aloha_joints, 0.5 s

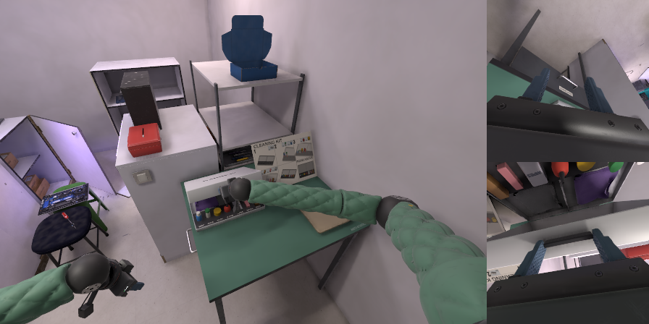R joints 52 38 -76 111 15 -65 66, 800 -60 203, 74 17 -66, -22 97 0, 80. L joints 23 71 -60 136 40 -66 23, 486 304 141, 28 -12 -95, 67 73 11, 60. Torso joints 930. Base. Head -10 37. Camera 146 -12 853, 78 -14 -61, -17 -98 0
[0.406, 1.248, -1.042, 2.373, 0.693, -1.157, 0.395, 0.55, 0.912, 0.670, -1.332, 1.930, 0.265, -1.128, 1.155, 0.73, 0.930, 0.000, 0.000, 0.000, -0.174, 0.645]

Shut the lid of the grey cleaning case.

[0.407, 1.246, -1.042, 2.369, 0.695, -1.156, 0.392, 0.55, 0.744, 0.684, -1.363, 1.897, -0.022, -1.018, 1.279, 0.68, 0.931, 0.000, 0.000, 0.000, -0.174, 0.645]
